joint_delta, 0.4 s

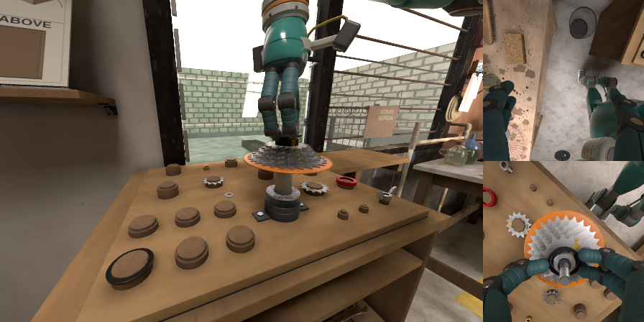R joints 104 85 -65 130 108 -94 -53, 365 -235 144, -9 -5 -99, -56 83 1, 34, tips 0 -26 129, 12 25 130, -12 26 131. L joints 59 137 -7 111 -39 102 -63, 301 367 361, 0 0 -100, 0 -100 0, 126, tips 0 75 145, 12 -74 147, -12 -74 147. Torso joints 405. Base. Head -30 16. Camera 180 -47 180, 83 -48 -27, -50 -87 0

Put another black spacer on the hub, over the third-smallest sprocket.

R479547517543472561494486t500502499i500498499m500497499 B500500500
